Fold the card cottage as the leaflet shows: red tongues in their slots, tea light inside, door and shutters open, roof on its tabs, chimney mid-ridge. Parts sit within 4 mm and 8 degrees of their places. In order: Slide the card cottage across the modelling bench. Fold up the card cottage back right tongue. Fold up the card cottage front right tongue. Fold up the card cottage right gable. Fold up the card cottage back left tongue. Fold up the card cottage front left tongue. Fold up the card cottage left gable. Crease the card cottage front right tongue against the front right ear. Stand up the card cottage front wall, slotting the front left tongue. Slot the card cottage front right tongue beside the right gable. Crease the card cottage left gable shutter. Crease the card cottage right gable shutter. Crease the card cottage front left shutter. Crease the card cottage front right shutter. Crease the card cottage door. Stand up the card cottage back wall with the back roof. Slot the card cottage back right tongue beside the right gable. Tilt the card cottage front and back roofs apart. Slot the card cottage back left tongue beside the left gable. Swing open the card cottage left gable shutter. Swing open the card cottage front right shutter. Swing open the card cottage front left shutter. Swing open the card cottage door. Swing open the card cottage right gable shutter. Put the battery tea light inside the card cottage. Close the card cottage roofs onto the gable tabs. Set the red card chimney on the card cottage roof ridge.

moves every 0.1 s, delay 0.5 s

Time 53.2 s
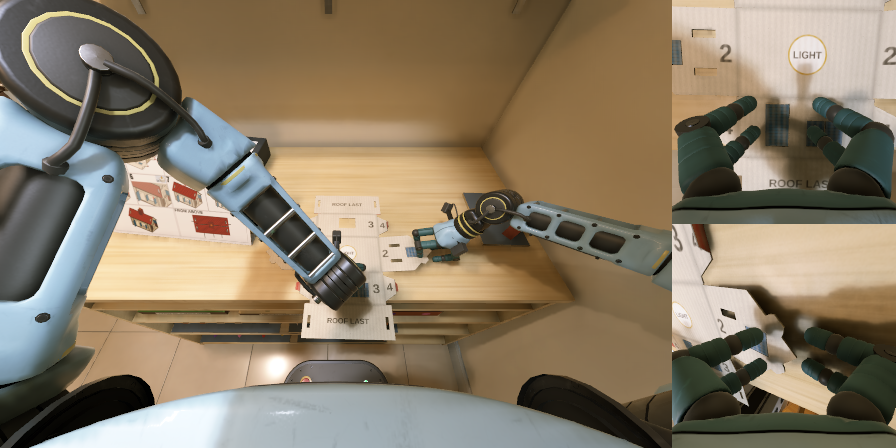C554 R556635323458591501591542498035t519474610i519526610m481526610r481474610e618557263 L497629303500590543600500499057t519537624i519464626m481464625r481536625e451520295 E500554

hold
Lr500500501
hold
Lm500500501
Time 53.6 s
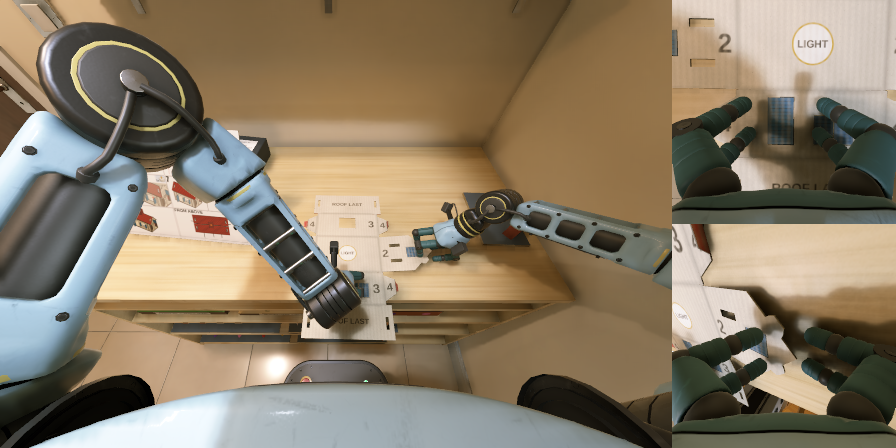C554 R556635323458591501591542498035t519474610i519526610m481526610r481474610e618556263 L496632302501588547600500498064t519540624i519460624m481460623r481540623e452525297 E500554

R494500499
R486501499500499500500
R478499499 Lr500500502
R474496500
R475486500 Lr500501502
R478473500
